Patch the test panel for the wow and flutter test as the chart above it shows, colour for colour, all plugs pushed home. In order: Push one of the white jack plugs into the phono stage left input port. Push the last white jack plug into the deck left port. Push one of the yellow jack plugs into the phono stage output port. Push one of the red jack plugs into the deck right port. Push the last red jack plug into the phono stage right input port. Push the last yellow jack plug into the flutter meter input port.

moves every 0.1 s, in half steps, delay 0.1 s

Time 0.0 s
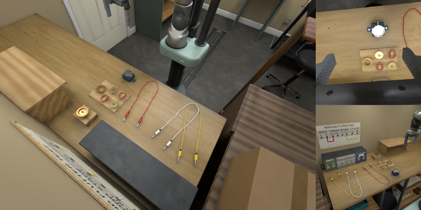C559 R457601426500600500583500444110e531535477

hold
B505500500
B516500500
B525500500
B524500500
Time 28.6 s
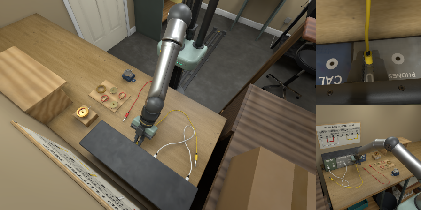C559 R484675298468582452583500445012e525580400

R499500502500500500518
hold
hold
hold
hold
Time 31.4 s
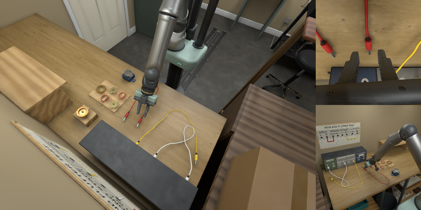C559 R486679337478582447593500462030e522560417

R496534491
R498526491
R500516494
hold
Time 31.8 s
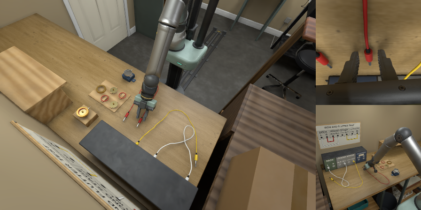C559 R486686335478582447592500462030e522564413

hold
hold
R500500500500502500470
hold
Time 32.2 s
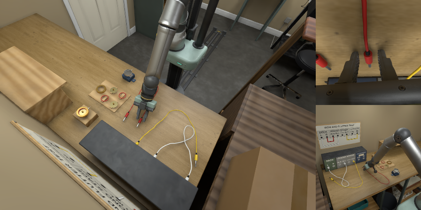C559 R486686335478582448592500461013e523564413

hold
hold
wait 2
R501482498
R505462495498500499500
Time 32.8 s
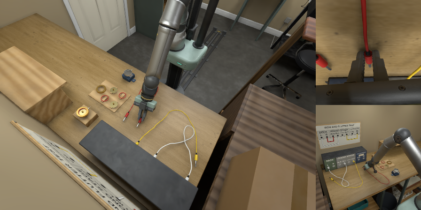C559 R486686335477582448592500461012e523563413

R513438489499502498500
R522426479
R539436461499504496500
R558460445497506495500
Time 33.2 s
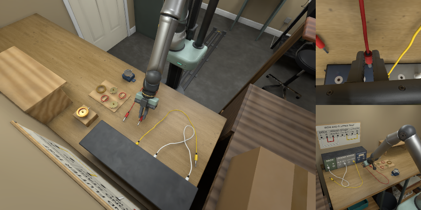C559 R489672331478582447591499459012e525557420

R567482435497506495500
R571496434497506495500
R571502434495506495500e544528468
R571502434495506495500
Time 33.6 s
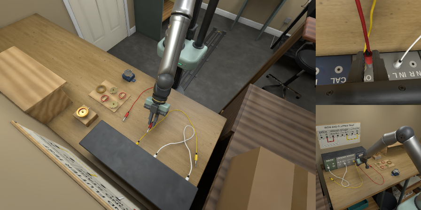C559 R504668317479582447589494455012e535562413

R569500435497508495500
R571500434497508495500
R571502434495506495500
R569504435495506495500
